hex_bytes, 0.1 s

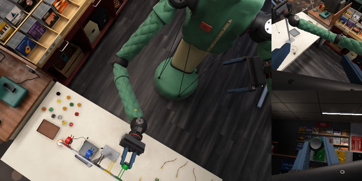R -40 847 -99, -27 -52 -81, -84 -29 46, 29. L 382 716 249, -85 53 -2, -3 -1 100, 110. Camera 2290, 0 97 26, 100 0 0

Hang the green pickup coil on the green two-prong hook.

7C480184D800800800CEC8008007FF800800800000
